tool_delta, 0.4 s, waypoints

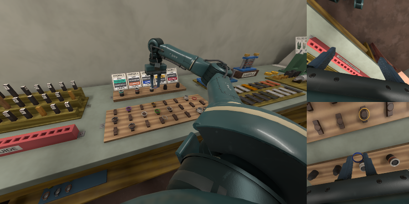R 12 267 556, 0 100 -1, -96 -1 -29, 27. L -426 127 36, 0 100 0, -67 0 -74, 110. Base. Head -48 35. Camera 334, 0 57 82, 100 0 0

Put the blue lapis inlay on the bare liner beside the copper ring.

R446506513500499500498 L500500500500500500500 B500500500
